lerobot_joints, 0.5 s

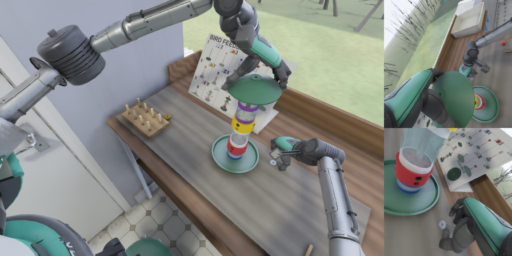R joints 73 26 -75 51 89 -51 -27, 654 -132 976, 0 0 -100, 71 71 0, 19, tips 17 23 106, 17 71 108, 6 43 74, -10 40 66, -22 39 60. L joints 104 17 -79 66 89 -75 4, 583 -8 1259, 1 9 -100, -71 71 5, 96, tips 14 26 116, 21 -117 117, 4 -117 119, -12 -112 119, -29 -109 99. Torso joints 364. Base. Camera 200 -159 1538, 48 47 -74, 69 -73 -1
{"right_j1.pos": 73.1, "right_j2.pos": 25.7, "right_j3.pos": -74.6, "right_j4.pos": 51.1, "right_j5.pos": 88.8, "right_j6.pos": -51.2, "right_j7.pos": -27.4, "right_grip.pos": 19, "right_thumb_x.pos": 16.5, "right_thumb_y.pos": 23.4, "right_thumb_z.pos": 106.4, "right_index_x.pos": 16.8, "right_index_y.pos": 70.6, "right_index_z.pos": 107.8, "right_middle_x.pos": 6.1, "right_middle_y.pos": 43.3, "right_middle_z.pos": 74.3, "right_ring_x.pos": -9.9, "right_ring_y.pos": 40.1, "right_ring_z.pos": 66.1, "right_little_x.pos": -21.5, "right_little_y.pos": 39.0, "right_little_z.pos": 60.0, "left_j1.pos": 104.2, "left_j2.pos": 17.4, "left_j3.pos": -79.2, "left_j4.pos": 66.2, "left_j5.pos": 88.6, "left_j6.pos": -74.6, "left_j7.pos": 4.0, "left_grip.pos": 100, "left_thumb_x.pos": 14.3, "left_thumb_y.pos": 25.9, "left_thumb_z.pos": 116.4, "left_index_x.pos": 21.3, "left_index_y.pos": -116.7, "left_index_z.pos": 117.4, "left_middle_x.pos": 4.0, "left_middle_y.pos": -116.9, "left_middle_z.pos": 118.9, "left_ring_x.pos": -12.4, "left_ring_y.pos": -111.9, "left_ring_z.pos": 119.1, "left_little_x.pos": -28.5, "left_little_y.pos": -109.1, "left_little_z.pos": 98.8, "t1.pos": 363.8, "forward.pos": 0.0, "left.pos": 0.0, "turn_left.pos": 0.0}

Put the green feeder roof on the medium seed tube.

{"right_j1.pos": 73.1, "right_j2.pos": 25.8, "right_j3.pos": -74.6, "right_j4.pos": 51.3, "right_j5.pos": 88.8, "right_j6.pos": -51.2, "right_j7.pos": -27.3, "right_grip.pos": 19, "right_thumb_x.pos": 16.6, "right_thumb_y.pos": 23.3, "right_thumb_z.pos": 105.7, "right_index_x.pos": 16.4, "right_index_y.pos": 70.7, "right_index_z.pos": 107.8, "right_middle_x.pos": 6.1, "right_middle_y.pos": 43.4, "right_middle_z.pos": 74.7, "right_ring_x.pos": -9.8, "right_ring_y.pos": 40.2, "right_ring_z.pos": 66.6, "right_little_x.pos": -21.3, "right_little_y.pos": 39.8, "right_little_z.pos": 59.5, "left_j1.pos": 101.5, "left_j2.pos": 19.5, "left_j3.pos": -82.4, "left_j4.pos": 70.4, "left_j5.pos": 87.6, "left_j6.pos": -70.2, "left_j7.pos": 6.0, "left_grip.pos": 100, "left_thumb_x.pos": 11.0, "left_thumb_y.pos": 7.1, "left_thumb_z.pos": 122.3, "left_index_x.pos": 19.4, "left_index_y.pos": -100.5, "left_index_z.pos": 122.8, "left_middle_x.pos": 4.5, "left_middle_y.pos": -106.7, "left_middle_z.pos": 120.9, "left_ring_x.pos": -11.4, "left_ring_y.pos": -102.0, "left_ring_z.pos": 122.0, "left_little_x.pos": -28.5, "left_little_y.pos": -109.0, "left_little_z.pos": 98.8, "t1.pos": 363.5, "forward.pos": 0.0, "left.pos": 0.1, "turn_left.pos": 0.0}
